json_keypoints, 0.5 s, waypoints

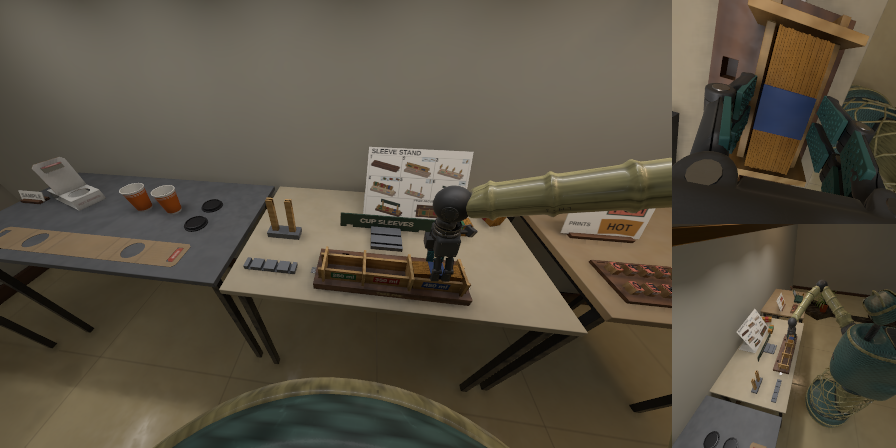R 583 -258 902, -1 -13 -99, -100 4 1, 62. Base. Camera 134 7 1444, 75 7 -66, 9 -100 0
{"arm": {"points": [584.6, -242.0, 1020.4, 624.0, -259.6, 901.2, 542.2, -256.7, 901.9]}, "base": [0.0, 0.0, 0.000]}

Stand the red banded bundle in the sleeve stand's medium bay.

{"arm": {"points": [609.2, -268.8, 1065.5, 657.6, -287.8, 947.7, 564.5, -276.5, 945.0]}}
